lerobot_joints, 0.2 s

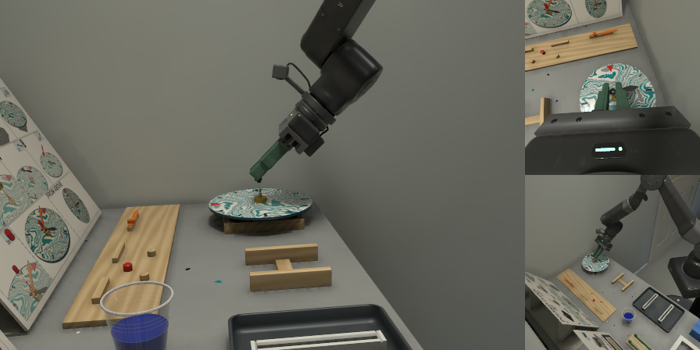R joints 32 53 78 64 43 72, 620 -217 90, 62 34 -71, 48 -88 0, 11. Torso joints 492. Camera 183 490 275, 51 -83 -23, -86 -51 -3
{"j1.pos": 31.6, "j2.pos": 53.3, "j3.pos": 78.3, "j4.pos": 64.1, "j5.pos": 43.1, "j6.pos": 72.2, "grip.pos": 10, "t1.pos": 491.8}

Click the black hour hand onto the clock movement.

{"j1.pos": 32.0, "j2.pos": 54.2, "j3.pos": 77.9, "j4.pos": 64.4, "j5.pos": 43.1, "j6.pos": 71.4, "grip.pos": 0, "t1.pos": 491.8}
